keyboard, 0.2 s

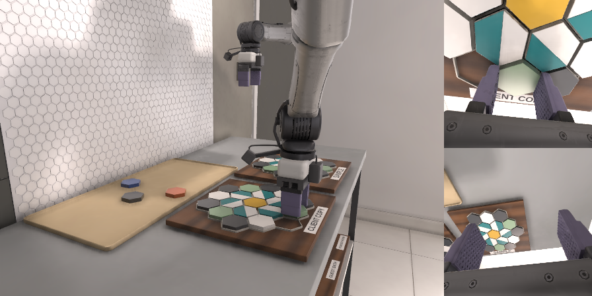R 100 44 1196, 0 100 0, 47 0 88, 94. L 150 270 623, 0 100 0, 47 0 88, 47. Base. Camera 309, 0 23 97, 100 0 0

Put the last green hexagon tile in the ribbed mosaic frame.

L> z10
